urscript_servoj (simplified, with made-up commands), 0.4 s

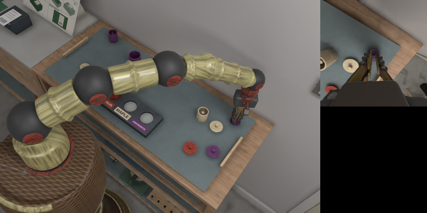R joints 53 66 16 41 0 56 -63, 510 -648 55, 0 0 -100, 16 -99 0, 11. Torso joints 420. Base. Camera -311 -482 1232, 55 13 -83, 28 -96 3
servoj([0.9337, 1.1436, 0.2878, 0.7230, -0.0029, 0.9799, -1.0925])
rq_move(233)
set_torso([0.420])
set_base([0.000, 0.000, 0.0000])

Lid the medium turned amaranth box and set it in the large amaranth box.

servoj([0.9278, 1.1096, 0.2986, 0.7497, -0.0029, 0.9764, -1.0866])
rq_move(254)
set_base([0.000, 0.000, -0.0002])
